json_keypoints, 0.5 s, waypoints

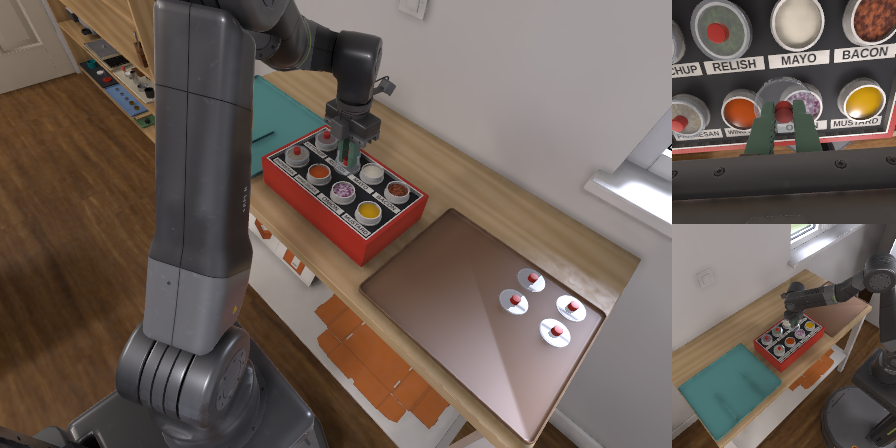R 537 189 160, 0 -1 -100, 0 -100 1, 16. Base. Camera 58 -218 689, 48 42 -77, 72 -69 7
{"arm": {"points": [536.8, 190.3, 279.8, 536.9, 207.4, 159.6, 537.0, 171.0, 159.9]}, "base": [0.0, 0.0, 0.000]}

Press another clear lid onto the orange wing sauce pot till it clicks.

{"arm": {"points": [507.8, 248.9, 262.9, 507.6, 262.6, 142.9, 507.7, 234.3, 143.0]}, "base": [0.0, -0.1, 0.000]}
